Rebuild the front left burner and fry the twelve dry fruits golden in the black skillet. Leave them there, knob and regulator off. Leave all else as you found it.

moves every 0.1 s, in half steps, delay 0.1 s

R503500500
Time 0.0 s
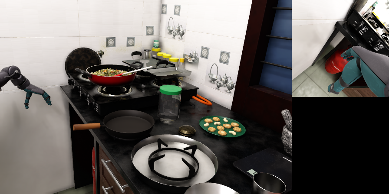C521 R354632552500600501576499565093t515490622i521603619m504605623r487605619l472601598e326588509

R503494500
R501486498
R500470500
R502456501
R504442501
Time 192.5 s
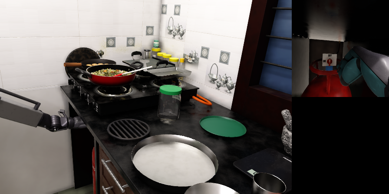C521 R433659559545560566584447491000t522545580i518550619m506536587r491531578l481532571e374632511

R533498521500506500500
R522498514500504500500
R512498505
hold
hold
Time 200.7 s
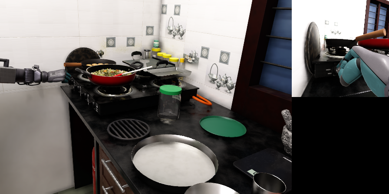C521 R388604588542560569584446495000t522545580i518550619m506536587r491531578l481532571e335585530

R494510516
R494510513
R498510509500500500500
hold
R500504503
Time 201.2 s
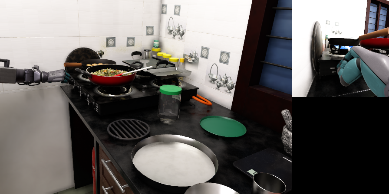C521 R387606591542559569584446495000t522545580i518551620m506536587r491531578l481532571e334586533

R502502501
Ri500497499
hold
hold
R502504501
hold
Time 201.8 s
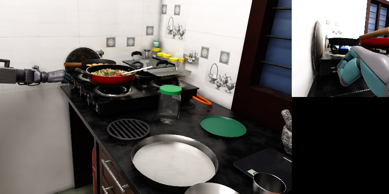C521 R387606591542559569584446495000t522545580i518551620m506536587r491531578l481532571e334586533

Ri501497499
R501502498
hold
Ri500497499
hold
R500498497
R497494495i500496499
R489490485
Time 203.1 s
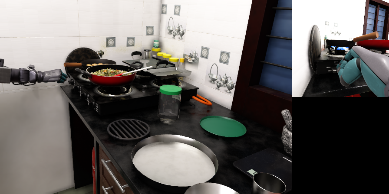C521 R383603581542560568584447496000t522545580i518550619m506536587r491531578l481532571e331583522

R513498458
R510498474
R506500487
hold
hold
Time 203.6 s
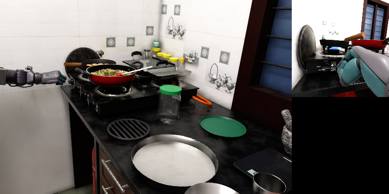C521 R385603573542560568585447496000t522545580i518550619m506536587r491531578l481532571e332583516

hold
hold
R503500497
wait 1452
R502502513
R502504528
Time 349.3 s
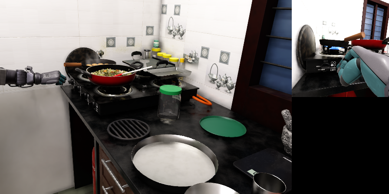C521 R385603574542560568585447496000t522545580i518550619m506536587r491531578l481532571e332583517

R506504542
R510504546
R517504536
R521506524
R518508513
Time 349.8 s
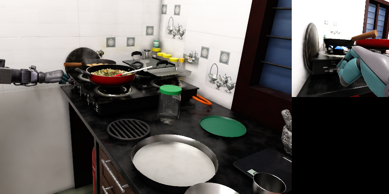C521 R387604584542560568585447496000t522545580i518550619m506536587r491531578l481532571e335585526

R513512506
R506514502
R504516501
R502522501
R502526504i500498499
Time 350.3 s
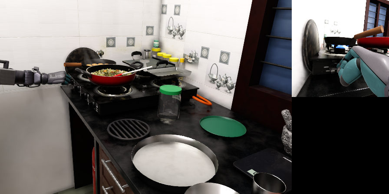C521 R389607585542560568584446495000t522545580i518552620m506536587r491531578l481532571e336588528

R501524508
R497522513i500497499
R495520517i501492497
R495516517i500494498
R495514514i501493498
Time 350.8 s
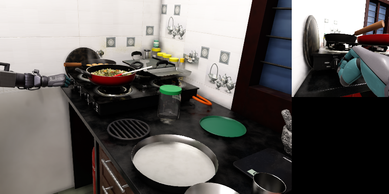C521 R389611586542560568584446495000t522545580i517553620m506536587r491531578l481532571e336591529

R495514514
R498514514i501491497
hold
Ri502489496
hold
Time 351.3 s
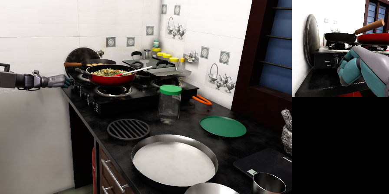C521 R388611586542559568584446494000t522545580i517555621m506536587r491531578l481532571e335591529

Ri502488496
R495510509i502485495
R493510502498496499500
R488508492i502486495
R480502483499496502500i502488496
R480488472i502488495
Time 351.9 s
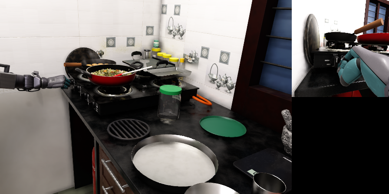C521 R387612584542560568584446496000t522545580i518550619m506536587r491531578l481532571e334592526

R485474463i501493497
R494468458i500501501
R502468462i499504502
R504474471
R503482481i499503501
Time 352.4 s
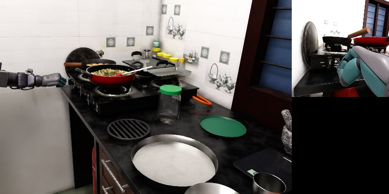C521 R384606575541560569584447497000t522545580i518547618m506536587r491531578l481532571e332585517

R504492490
hold
R503500500
hold
R501502498
R501510493
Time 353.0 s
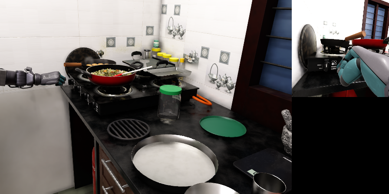C521 R384604574541560569584446497000t522545580i518549619m506536587r491531578l481532571e332584516

R502520486499502502500
R501536477499506502500
R501552469500508503500
R504574459500510506500
R511588454502510507500
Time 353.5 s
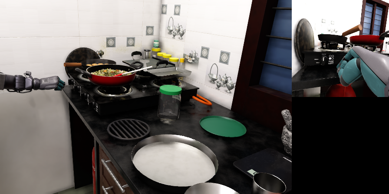C521 R384613568543561567585448493000t522545580i518549619m506536587r491531578l481532571e331592512

R522598453503512505500
R533600457505514504500
R547598464506514502500
R559594475504512501500
R575584484503508497500
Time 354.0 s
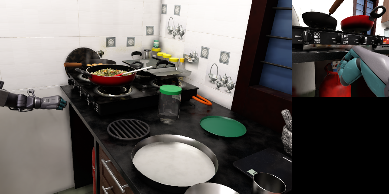C521 R393639558548559565585451482000t522545580i518549619m506536587r491531578l481532571e337615509

R587572494501504496500
R598560504500500494500
R606548510497496495500
R609534513495494496500
R606522513494494498500
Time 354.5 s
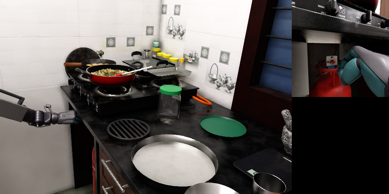C521 R417656558551557565583447482000t522545580i518549619m506536587r491531578l481532571e360631512

R591512511494494500500
R576506508493494502500
R554502505
R536500502497498500500
R518498500
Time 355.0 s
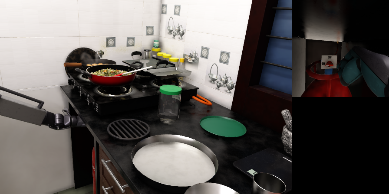C521 R438659561548560564584446488000t522545580i518549619m506536587r491531578l481532571e377633514

hold
hold
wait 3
R500500500
R499500502
hold
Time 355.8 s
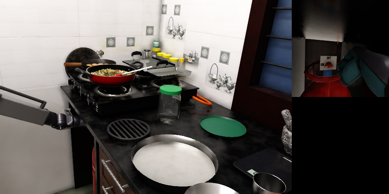C521 R438659561548560564583446488000t522545580i518549619m506536587r491531578l481532571e377633514

hold
hold
R512502508502498501500
R523504520
R535506530
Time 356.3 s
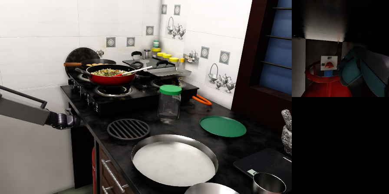C521 R440659563547560565584447489000t522545580i518549619m506536587r491531578l481532571e379633516

R539508534
R536508529
R530506521
R521506513
R513510509
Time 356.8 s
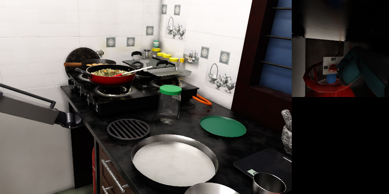C521 R448661570547560565584447489000t522545580i518549619m506536587r491531578l481532571e387635523

R506514505
R502520504
R499526504
R500528506
R499528510
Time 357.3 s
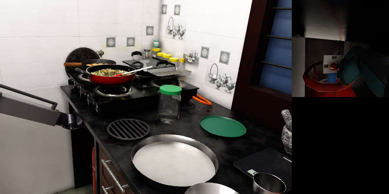C521 R449663570547559565583446488000t522545580i517552620m506536587r491531578l481532571e388638524

R497528513
R495526517499498502500
R494524522i501496499
R494522522
R496522520i501495498
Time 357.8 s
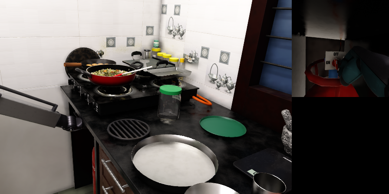C521 R448667572547559565584446488000t522545580i517554620m506536587r491531578l481532571e387641525

R498522517i501494498
R498524517i501495498
Ri501492498
hold
Rt499499500i502489497
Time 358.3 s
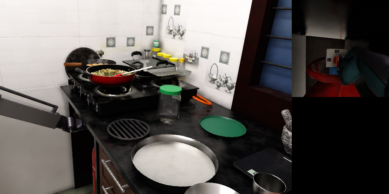C521 R448668572547559565584447488000t522545580i517556621m506536587r491531578l481532571e387643526

hold
R498512514i502489497
R496512510i502488496
R492510503t498499500i502487496
R484510494i502486495
R477506487i503485495
R469492478497498500500t498498501i503484495
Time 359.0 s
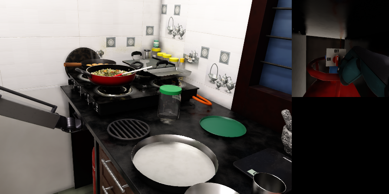C521 R445669571547560565584447489000t521546579i517554620m506536587r491531578l481532571e385642524

R466476472i503485494
R471462469t499500500i499500500
R478460473t500501500i498503501
R486468480
R492478485i499504501
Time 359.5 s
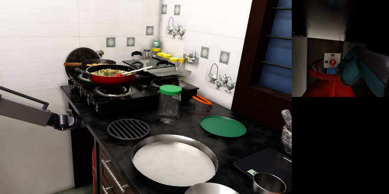C521 R438660564546561564584447490000t521545580i518547618m506536587r491531578l481532571e378634517

hold
hold
hold
hold
R492500493
R482500487500500497500
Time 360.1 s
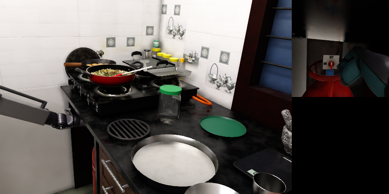C521 R438659563547561565584447490000t521545580i518549619m506536587r491531578l481532571e377633515

R467502479
R454504473500498497500
R437504463
R423502457
R420500451
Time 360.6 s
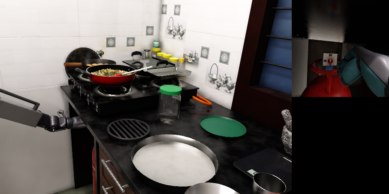C521 R425660556547560565583445490000t521545580i518549619m506536587r491531578l481532571e364633507

R423498451
R433498458500500503500
R450496466502500504500
R464498477
R476500485500500503500
